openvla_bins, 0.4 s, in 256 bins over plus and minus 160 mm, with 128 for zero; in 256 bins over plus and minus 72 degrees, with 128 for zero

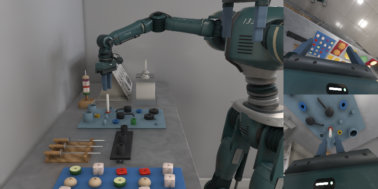R -161 -35 1318, 0 96 27, -43 25 -87, 26. L 234 -142 671, 0 96 27, 28 26 -92, 110. Base. Camera 1341, 0 -96 -27

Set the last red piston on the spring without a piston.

128 151 135 128 128 128 60 128 128 128 128 128 128 255 128 128 128
